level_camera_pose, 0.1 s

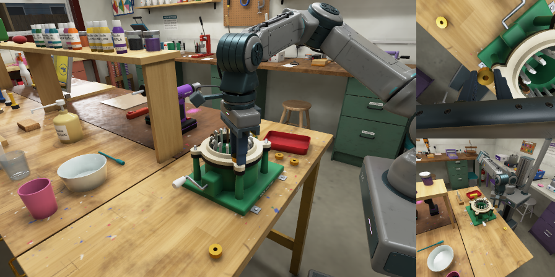R 57 286 482, 0 100 0, -26 0 97, 26. Camera 1312, -2 44 90, 100 4 0
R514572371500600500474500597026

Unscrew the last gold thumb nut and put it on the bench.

R512577362500600500523500597000
